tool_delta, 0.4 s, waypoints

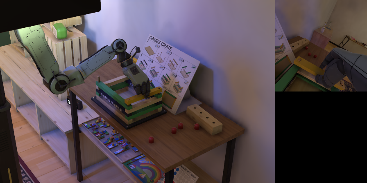R 32 1143 1851, 16 98 8, 56 -2 -83, 10, tips 20 35 148, 21 74 150, 9 54 76, -13 52 67. Base. Camera 1289, 0 52 85, 100 0 0

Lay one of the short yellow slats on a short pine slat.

R498500510500500500490t503522493i504479492m500500500r500500500 B500500500
